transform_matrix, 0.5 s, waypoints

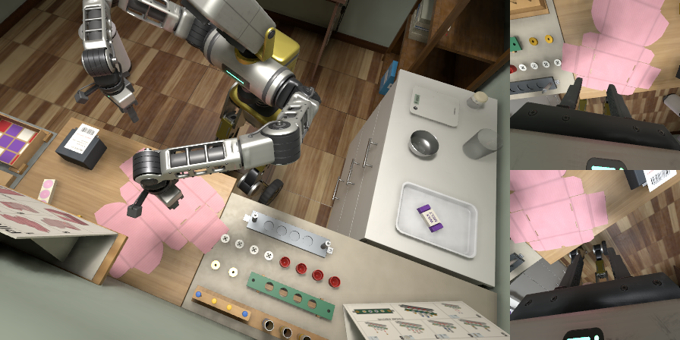R 416 -172 287, 0 3 -100, -1 -100 -3, 46. L 523 123 286, 0 -3 -100, -1 -100 3, 46. Base. Camera 594 442 1057, -35 -23 -91, -65 76 6
right matrix: 1.000 -0.010 -0.005 0.416 -0.009 -1.000 0.027 -0.172 -0.005 -0.027 -1.000 0.287; gripper: 0.046
left matrix: 1.000 -0.008 0.000 0.523 -0.008 -0.999 -0.032 0.123 0.000 0.032 -0.999 0.286; gripper: 0.046
base: 0.000 0.000 0.000

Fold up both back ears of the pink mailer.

right matrix: 1.000 -0.021 0.000 0.486 -0.021 -0.998 0.064 -0.156 -0.001 -0.064 -0.998 0.198
left matrix: 1.000 -0.016 0.003 0.553 -0.015 -0.997 -0.075 0.151 0.004 0.075 -0.997 0.179
